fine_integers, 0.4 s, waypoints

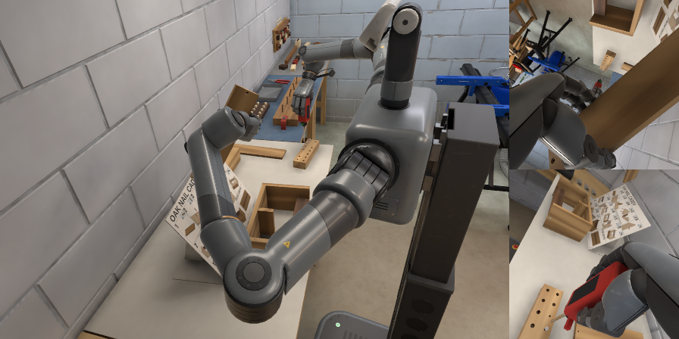R 450 -535 240, 1 7 -100, 18 98 7, 35, tips 18 20 124, 26 71 125, 6 72 125, -14 64 122. L 454 49 479, 73 -69 -1, 53 55 64, 69, tips 17 -6 124, 28 -92 125, 6 -90 125, -16 -89 121. Base. Camera -7 775 892, 41 -72 -57, -89 -44 -8
45017,-53491,23997,2895,31191,1144,3497,1756,1974,12361,2569,7086,12494,560,7155,12491,-1412,6439,12152,45406,4931,47938,10526,11766,-465,6893,1671,-552,12389,2766,-9162,12492,560,-9028,12462,-1635,-8886,12109,0,0,0

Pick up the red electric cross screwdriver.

44791,-53709,21893,2756,31279,1084,2040,2543,7101,9841,2266,3854,11188,560,5197,11771,-1433,6267,12025,45439,5004,47960,10529,11740,-444,5407,1806,-4276,11794,2579,-6700,12373,660,-7751,12288,-1735,-8382,12087,-14,0,2
